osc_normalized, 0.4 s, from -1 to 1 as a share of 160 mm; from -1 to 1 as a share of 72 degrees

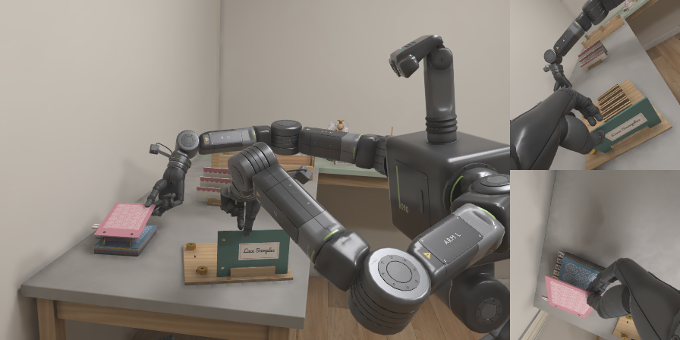R 729 -273 80, 51 83 -23, -8 -22 -97, 0, tips 15 41 124, 24 52 126, 7 53 124, -11 42 56, -22 41 51. L 504 19 126, 1 -22 -98, -3 98 -22, 13, tips 15 -33 124, 24 -61 125, 7 -60 125, -10 -41 66, -21 -39 59. Base. Camera 633 942 477, -15 -96 -23, -99 15 4

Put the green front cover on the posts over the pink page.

[-0.001, 0.004, -0.018, 0.009, 0.007, -0.007, 1.00, 0.000, 0.000, 0.000, 0.000, 0.000, 0.000, 0.000, 0.004, 0.006, 0.000, 0.000, 0.000, 0.000, 0.000, 0.000, 0.000, 0.001, -0.064, 0.000, 0.000, 0.000, 0.72, 0.000, 0.000, 0.000, 0.000, 0.000, 0.000, 0.000, 0.000, 0.000, 0.000, 0.000, 0.000, 0.000, 0.000, 0.000, 0.000, 0.000, 0.000]
